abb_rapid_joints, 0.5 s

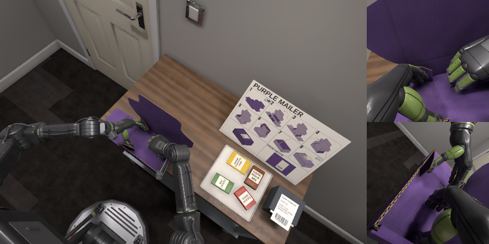R joints 61 24 -60 78 84 -69 -51, 532 -38 868, 12 0 -99, -1 100 0, 58, tips 15 10 125, 21 83 125, 4 84 126, -12 84 122, -27 86 109. L joints 46 39 -54 108 40 -60 71, 524 75 890, 3 -51 -86, -100 -5 0, 81, tips 15 0 125, 21 -96 125, 4 -95 126, -12 -99 122, -28 -99 105. Torso joints 404. Base. Camera 326 -237 1810, 38 19 -91, 57 -82 7
T_ROB_R: MoveAbsJ [60.7,24.1,-60.0,77.8,83.5,-69.4,-51.4], vmax, fine, tool0;
T_ROB_R: g_MoveTo 58.1;
T_ROB_R: Set_thumb [14.7,10.3,124.6];
T_ROB_R: Set_index [21.0,83.1,125.3];
T_ROB_R: Set_middle [3.5,83.6,125.8];
T_ROB_R: Set_ring [-12.2,84.1,121.6];
T_ROB_R: Set_little [-27.3,86.2,109.1];
T_ROB_L: MoveAbsJ [46.1,39.4,-54.5,108.0,40.2,-59.8,71.3], vmax, fine, tool0;
T_ROB_L: g_MoveTo 80.7;
T_ROB_L: Set_thumb [14.9,0.0,125.3];
T_ROB_L: Set_index [20.7,-96.2,125.5];
T_ROB_L: Set_middle [4.0,-95.3,125.7];
T_ROB_L: Set_ring [-12.3,-98.7,121.7];
T_ROB_L: Set_little [-27.7,-98.6,105.4];
Set_torso [404.4];
Set_base [0.0,0.0,0.0];

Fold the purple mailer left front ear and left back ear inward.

T_ROB_R: MoveAbsJ [60.5,23.6,-61.1,77.3,82.2,-69.4,-51.0], vmax, fine, tool0;
T_ROB_R: g_MoveTo 62.4;
T_ROB_R: Set_thumb [14.5,10.8,124.8];
T_ROB_R: Set_index [21.1,91.1,125.4];
T_ROB_R: Set_middle [3.5,84.4,125.6];
T_ROB_R: Set_ring [-12.1,83.4,121.6];
T_ROB_R: Set_little [-27.2,85.9,108.8];
T_ROB_L: MoveAbsJ [46.1,39.6,-54.4,108.0,40.5,-59.7,71.0], vmax, fine, tool0;
T_ROB_L: g_MoveTo 85.0;
T_ROB_L: Set_thumb [14.9,3.0,124.8];
T_ROB_L: Set_index [20.6,-96.6,125.4];
T_ROB_L: Set_middle [4.1,-96.4,125.5];
T_ROB_L: Set_ring [-12.2,-98.4,121.7];
T_ROB_L: Set_little [-27.6,-98.2,105.8];
Set_base [0.0,0.1,0.0];
